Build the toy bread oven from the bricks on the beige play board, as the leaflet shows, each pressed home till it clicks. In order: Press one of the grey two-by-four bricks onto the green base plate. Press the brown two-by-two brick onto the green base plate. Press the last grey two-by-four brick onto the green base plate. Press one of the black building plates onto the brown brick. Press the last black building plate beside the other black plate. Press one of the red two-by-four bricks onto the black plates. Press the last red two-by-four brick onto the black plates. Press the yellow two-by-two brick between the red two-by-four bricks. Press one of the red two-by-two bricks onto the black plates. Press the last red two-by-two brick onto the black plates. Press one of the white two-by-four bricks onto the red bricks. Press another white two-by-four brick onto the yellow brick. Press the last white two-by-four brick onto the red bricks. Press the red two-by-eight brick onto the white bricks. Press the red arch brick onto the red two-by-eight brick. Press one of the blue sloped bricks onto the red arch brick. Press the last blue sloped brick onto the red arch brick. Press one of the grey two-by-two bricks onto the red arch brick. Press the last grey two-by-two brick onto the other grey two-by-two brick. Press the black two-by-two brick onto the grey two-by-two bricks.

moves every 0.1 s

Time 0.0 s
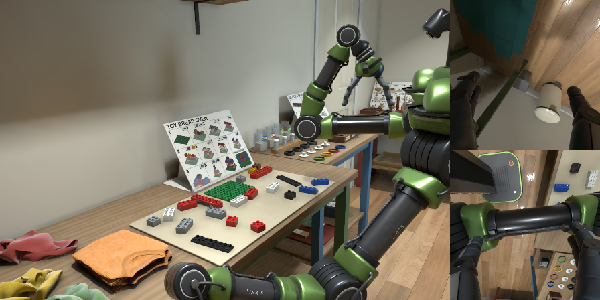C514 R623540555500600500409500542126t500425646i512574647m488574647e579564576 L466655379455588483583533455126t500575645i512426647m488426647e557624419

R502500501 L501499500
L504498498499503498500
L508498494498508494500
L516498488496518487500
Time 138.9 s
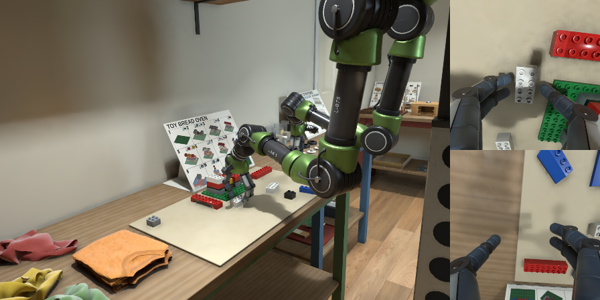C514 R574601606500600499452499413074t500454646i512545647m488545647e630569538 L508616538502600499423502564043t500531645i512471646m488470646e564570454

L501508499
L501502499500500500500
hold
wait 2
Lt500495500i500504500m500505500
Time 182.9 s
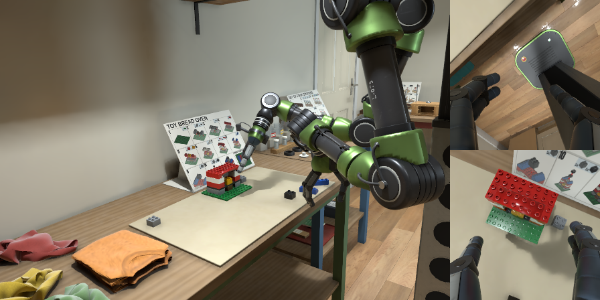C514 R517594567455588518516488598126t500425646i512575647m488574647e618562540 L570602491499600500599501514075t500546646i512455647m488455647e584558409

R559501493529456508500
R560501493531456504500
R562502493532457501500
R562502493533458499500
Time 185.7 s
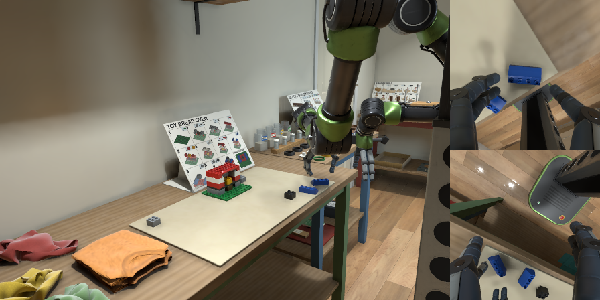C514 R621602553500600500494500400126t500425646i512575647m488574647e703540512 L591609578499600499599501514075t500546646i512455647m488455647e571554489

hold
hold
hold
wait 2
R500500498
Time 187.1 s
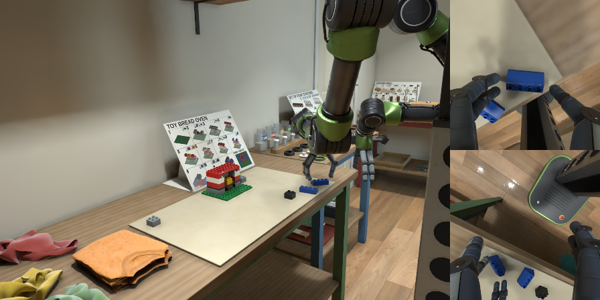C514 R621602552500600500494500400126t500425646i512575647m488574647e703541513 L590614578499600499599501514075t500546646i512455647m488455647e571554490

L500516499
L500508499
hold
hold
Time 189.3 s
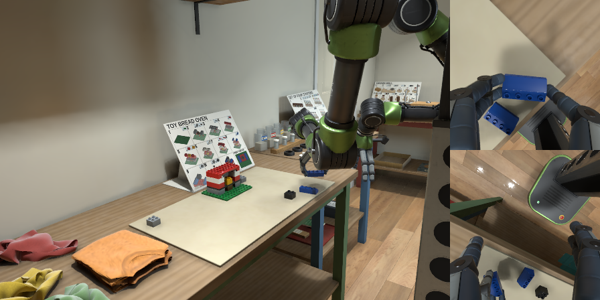C514 R621602552500600500494500400126t500425646i512575647m488574647e703541513 L586610577498596529600502497058t500537645i512462647m488462647e570561473

L459474490521542524500
R500500500 L457479490515542528500
L456482490511542531500
L454484490507541533500
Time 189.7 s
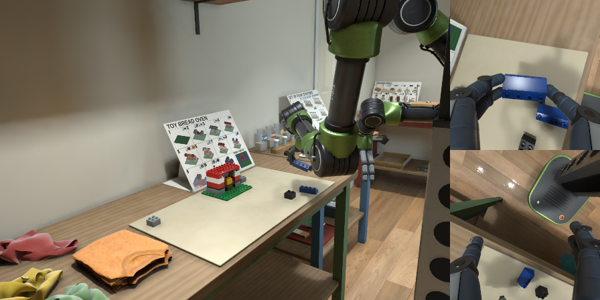C514 R621602552500600500494500400126t500425646i512575647m488574647e703541513 L572601575495584555584533457058t500537645i512462647m488462647e568563467

L454486490504541535500
L453487490501540536500
L454489490498540537500
L453489490495539537500
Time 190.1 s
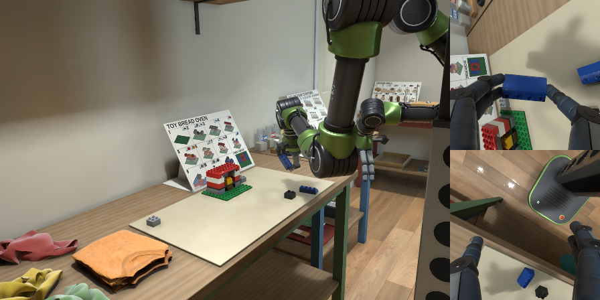C514 R621602552500600500494500400126t500425646i512575647m488574647e703541513 L554596573492576564530564429058t500537645i512462647m488462647e567563467

L453490491492539537500
L453491491489538537500
L453492491487538536500
L453492491484538535500
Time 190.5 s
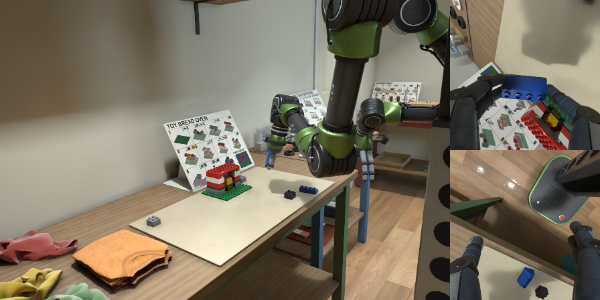C514 R621602552500600500494500400126t500425646i512575647m488574647e703541513 L539593571489577563470557424058t500537645i512462647m488462647e566562468

L453493492482539534500
L454494492480540532500
L454495492478540530500
L454495492477541527500
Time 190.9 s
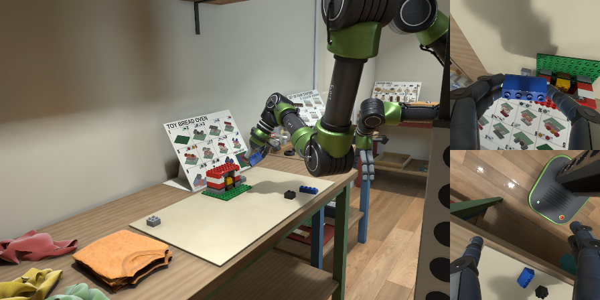C514 R621602552500600500494500400126t500425646i512575647m488574647e703541513 L524591569486584553422523442058t500537645i512462647m488462647e564562469

L454496493476542524500
L454496493475544520500
L454497493474545516500
L454498493474546512500
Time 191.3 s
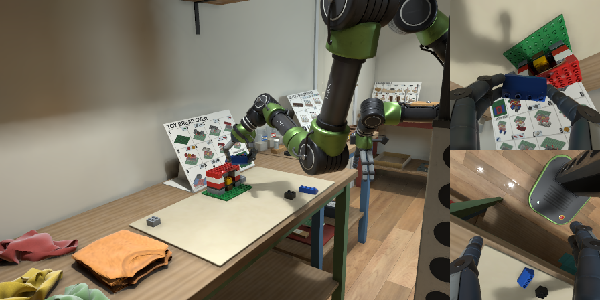C514 R621602552500600500494500400126t500425646i512575647m488574647e703541513 L509590567486593535401491486058t500537645i512462647m488462647e561561471

L454499493475547507500
L454502493476547502500
L455504493476547497500
L461507494480540494500
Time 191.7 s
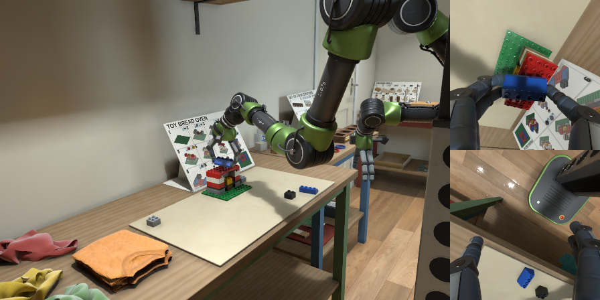C514 R621602552500600500494500400126t500425646i512575647m488574647e703541513 L494591565495599512409490541058t500537645i512462647m488462647e552558477

L472510495485529494500
L484510497491517495500
hold
L499502498499503499500
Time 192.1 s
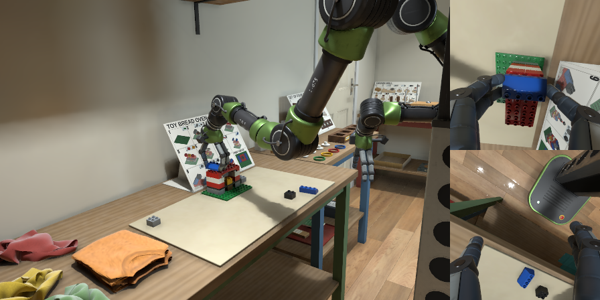C514 R620602552500600500494500400126t500425646i512575647m488574647e703541513 L487594565502600499423502563058t500537645i512462647m488462647e545553483

L500500498
hold
hold
L501501499
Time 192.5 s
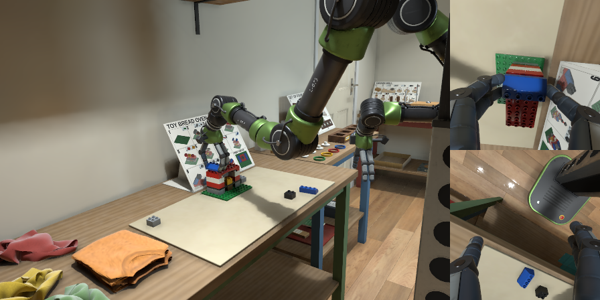C514 R621602552500600500494500400126t500425646i512575647m488574647e703541513 L486595564502600498424503565058t500537645i512462647m488462647e545553483

L502502499
hold
L502502499
L501502499
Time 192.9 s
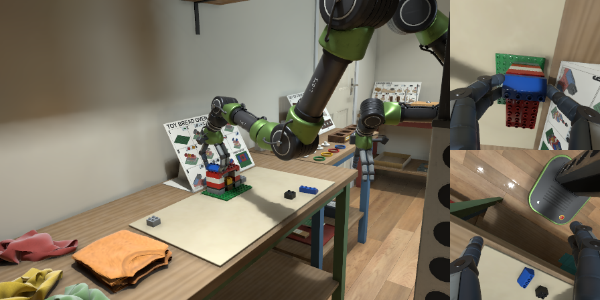C514 R621602552500600500494500400126t500425646i512575647m488574647e703541513 L487595564502600498424503564058t500537645i512462647m488462647e545554482

L500503499501500500500
L500503499
hold
hold
L501501499
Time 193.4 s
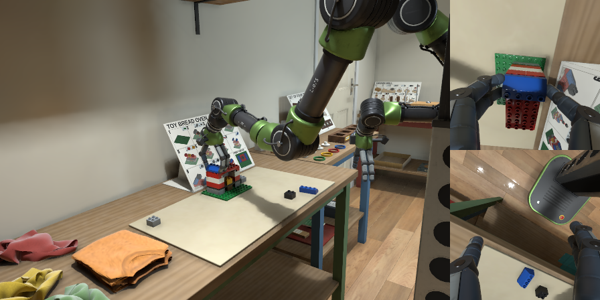C514 R621602552500600500494500400126t500425646i512575647m488574647e703541513 L487596564502600499424502565058t500537645i512462647m488462647e545554482

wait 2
L501503499t500477495i500520496m500520496
L501505499t500475494i500521496m500521496
L501507499i500522496
L501510499m500522496
L501513499
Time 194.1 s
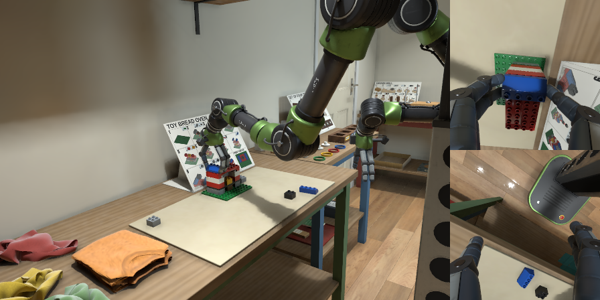C514 R621602552500600500494500400126t500425646i512575647m488574647e703541513 L487597564502600499424502565057t500537645i512462646m488462647e545554482

L501516499
L501517499
L500517499
L501516499
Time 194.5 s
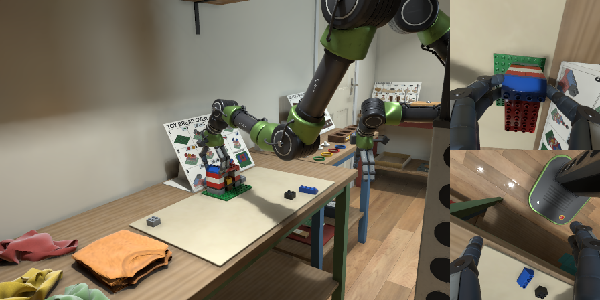C514 R621602552500600500494500400126t500425646i512575647m488574647e703541513 L487598564502600500424501565057t500536644i512462646m488462646e545554482

hold
hold
L501507498t500481496i500516498m500516498
L501499498t500494499i500506500m500506500
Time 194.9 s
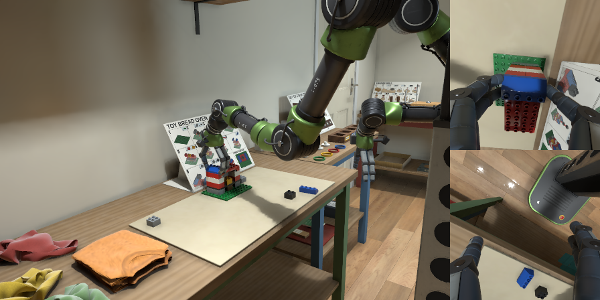C514 R621602552500600500494500400126t500425646i512575647m488574647e703541513 L487598564502600500424502565058t500537644i512462646m488462647e545554482

L501497498t500501500i500499500m500499500
L501497499t500502500i500498500m500498500
L501493499t500503500i500497500m500497500
L501488498t500503500i500496500m500496500
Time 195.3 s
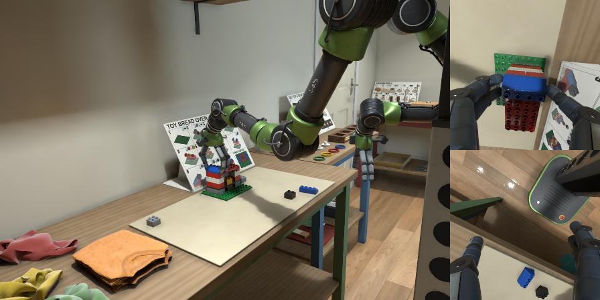C514 R620602552500600500494500400126t500425646i512575647m488574647e703541513 L487597564502600499424503565064t500540644i512459646m488459647e546554482

L502483497t500509501i500493500m500493500
L504482495500500501500i500495500m500495500
L511486487t500505501
L518492478500500502500t500502500
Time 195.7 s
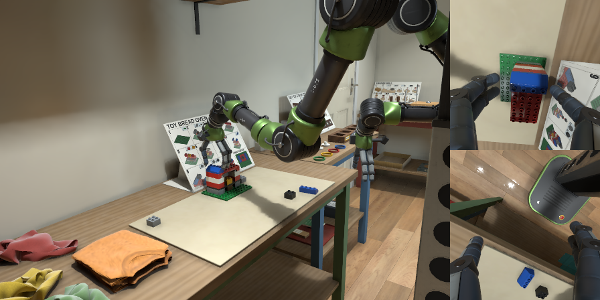C514 R620602552500600500494500400126t500425646i512575647m488574647e703541513 L489592562501600499424502564076t500547645i512454647m488454647e546555481

L521498474
L519503476501500502500
L512507484
L506510491
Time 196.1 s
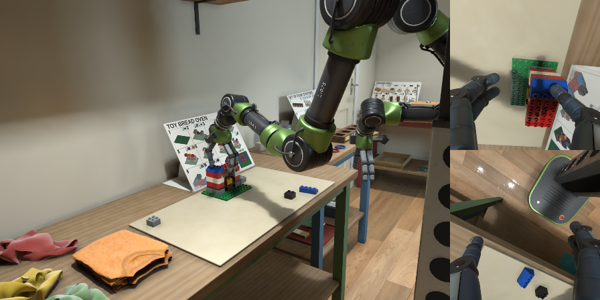C514 R621602552500600500494500400126t500425646i512575647m488574647e703541513 L494593555499600500424499564077t500548645i512454647m488454647e552559473

L502512497
L501511499
L501511499
L502511499
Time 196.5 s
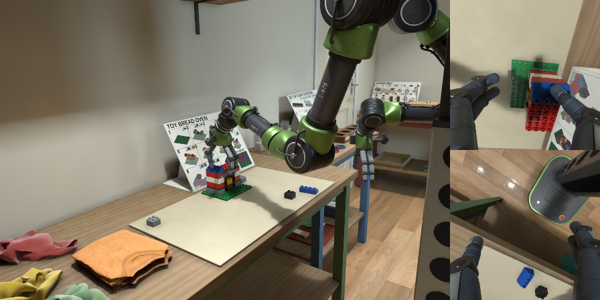C514 R621602552500600500494500400126t500425646i512575647m488574647e703541513 L494595554498600501423498564077t500548645i512454647m488454647e553560472

L502511500t500500501
hold
hold
hold
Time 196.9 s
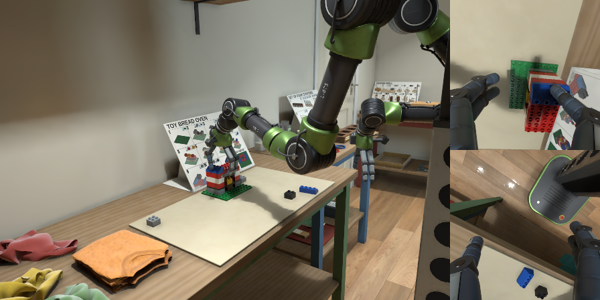C514 R621602552500600500494500400126t500425646i512575647m488574647e703541513 L493595554497600502423496564077t500548645i512454647m488454647e553560471

R492497501500495500500t500508500i500491500m500492500 L502502500t500490501i500509500m500508500
R482495502500489500500t500512500i500487500m500488500 L503495500t500487501i500512500m500512500
R466495504500479500500m500489499 L502488501i500512500m500512500
R454498505500470500500t500510499i500490499m500490499 L499484498498499497500t500488500i500511500m500511500
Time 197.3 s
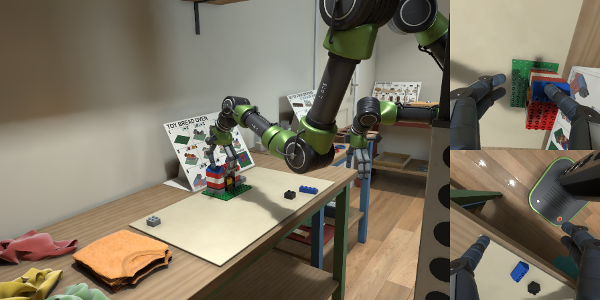C514 R614601553500600500509500400108t500437646i512562647m488562647e700543514 L494593555499600501423499564055t500537646i512465647m488465647e553560472

R445501505500464500500t500510500i500489500m500489500 L485484485499488498500t500495500i500505500m500505500
R441503504500462500500t500511500i500489500m500488500 L469488469500474499500t500495500i500504500m500505500
R439505504500461500500t500511500i500489500m500488500 L456495457500463499500t500494499i500504499m500505499
R439507505500461500500t500502500i500498500m500498500 L450502451500457500500t500497500i500502500m500502500
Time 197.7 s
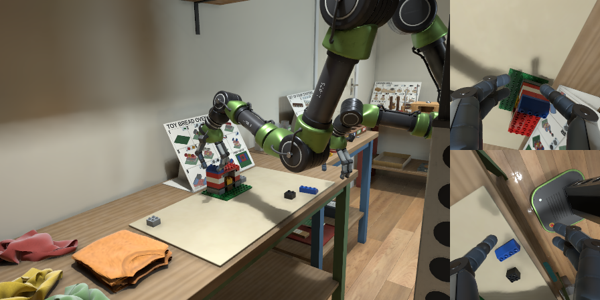C514 R597602555501600499546499411085t500448646i512550647m488550647e687553516 L486590547500600500411500545044t500531646i512470646m488470647e550559472

R440510506500462501500t500511500i500491500m500492500 L448507448500455500500t500495499i500504499m500504499
R443514505500463501500t500500499i500499500m500499500 L449510449500456500500t500501500i500500501m500499500
R455516504500471501500t500510499i500492500m500491500 L454509454500460500500i500499500
R469516503500479501500t500499500i500500499m500499500 L462508463500467500500
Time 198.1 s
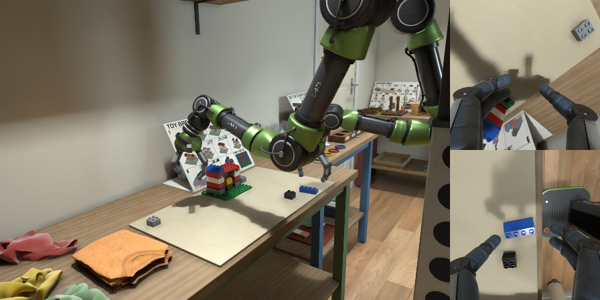C514 R576607558502600500580498440071t500455645i512544647m488543647e672560518 L466593530501600501400501491042t500530645i512471647m488471646e543557472

R484512501i500500499m500501500 L476505475499479500500i500499500
Rt500497500i500502500m500503500
R499502499500498501500 L498500495499496501500
L501500499500499501500
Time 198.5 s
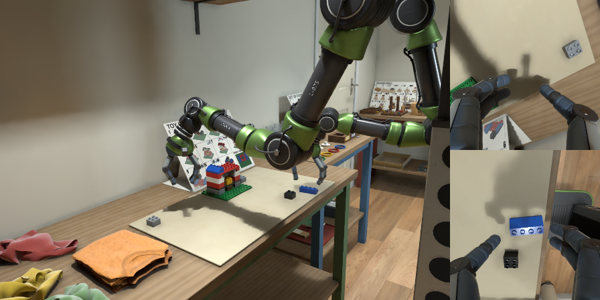C514 R574610558501600500584499445075t500453646i512545646m488545647e668561519 L461594526501600501402501478043t500531645i512470646m488471646e540556472

L501500500
hold
R501504500
R503511500
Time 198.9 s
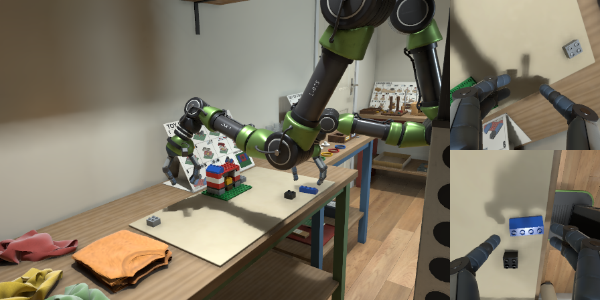C514 R574610558501600500584499446075t500453645i512546647m488545647e669561518 L461594526501600501403501478043t500531645i512470646m488471646e540556472

R504518499499500500500 L501499499
R504522499
R503522499
R501518500
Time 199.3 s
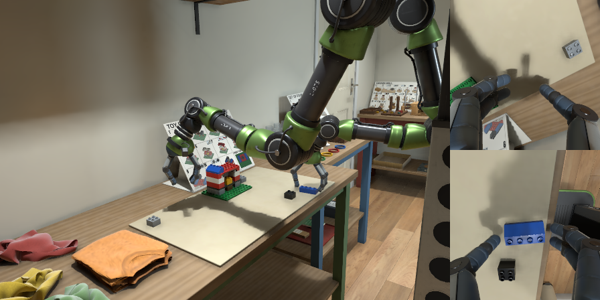C514 R575617558501600499584498446075t500453645i512546647m488545647e669560518 L461594526501600501402501478043t500531645i512470646m488471646e540556472

R501512500
hold
hold
hold
hold
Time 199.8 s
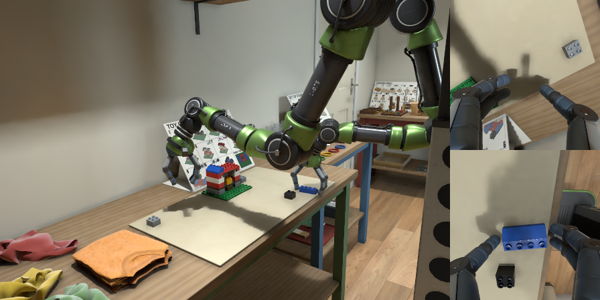C514 R575620558501600499584499446075t500453645i512546647m488545647e669560518 L461594526501600501402501478043t500531645i512470646m488471646e540556472

hold
hold
R501500500
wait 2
Rt500505500i500495500m500495500
hold
Rt500505500i500495500m500495500
Rt500505500i500495500m500495500
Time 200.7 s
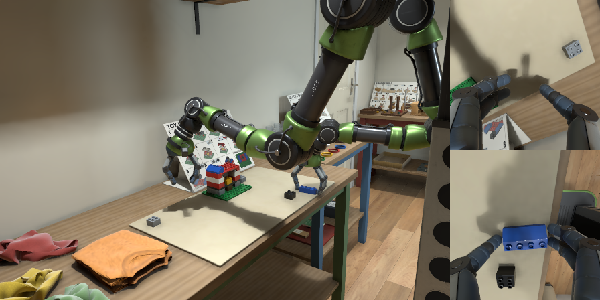C514 R575620559501600499584499446068t500456645i512541647m488541647e669560518 L461594526501600501402501478043t500531645i512470646m488471646e540556472

Rt500505500i500495500m500495500
Rt500505500i500495500m500495500
Rt500505500i500495500m500495500
Rt500501500i500499500m500499500
Rt500507499i500496499m500496499
Rt500513499i500491499m500491499
Rt500519497i500487498m500487498
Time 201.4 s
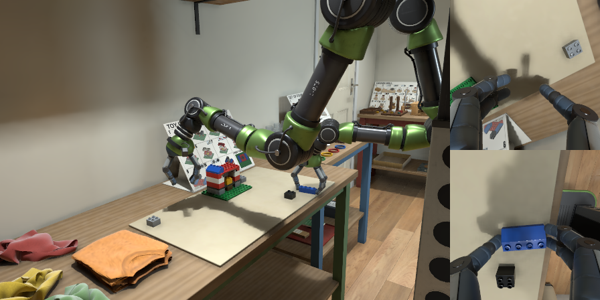C514 R575620559501600499584499446059t500460645i512536646m488536647e669560517 L461594526501600501402501478043t500531645i512470646m488471646e540556472

hold
R501496499t500518497i500486498m500486498 L497499496500497500500
R500488499 L490498489500491500500
R492474502500501500500 L478502478500481500500
R479457506 L465508466500470499500
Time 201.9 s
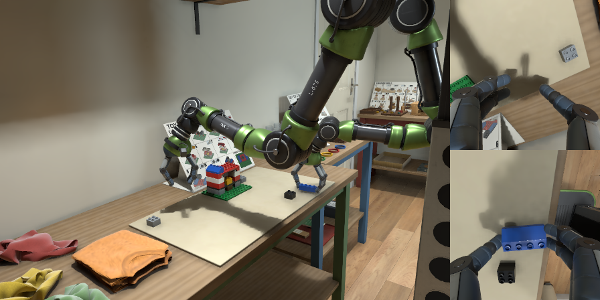C514 R574616559501600499584499445058t500461645i512536647m488536647e669561518 L458594523501600501405501469043t500531645i512470646m488471646e538555472

R462448511500502500500 L455517457500462499500
R447449514500503499500 L451526452500458499500
R436457517500503499500 L457531457500463500500
R429465519500503499500 L470531469500473500500
